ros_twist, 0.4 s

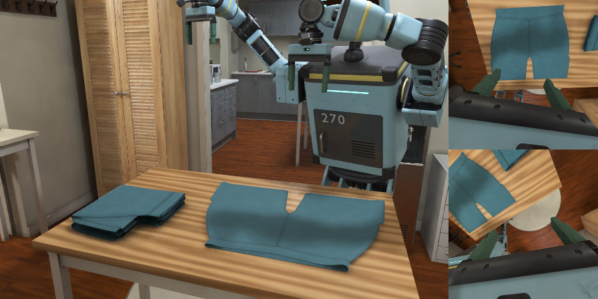R 382 -488 579, 0 0 -100, 0 -100 0, 110. L 469 8 440, 0 0 -100, 7 -100 0, 90. Base. Camera 1426 471 551, -75 -61 -28, -63 78 -1

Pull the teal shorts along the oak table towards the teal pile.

right_twist: {linear: {x: 0.000, y: 0.000, z: 0.000}, angular: {x: 0.00, y: 0.00, z: 0.00}}
right_gripper: {position: 0.110}
left_twist: {linear: {x: 0.075, y: 0.099, z: -0.181}, angular: {x: 0.00, y: 0.00, z: 0.16}}
left_gripper: {position: 0.081}
cmd_vel: {linear: {x: 0.000, y: 0.000}, angular: {z: 0.000}}
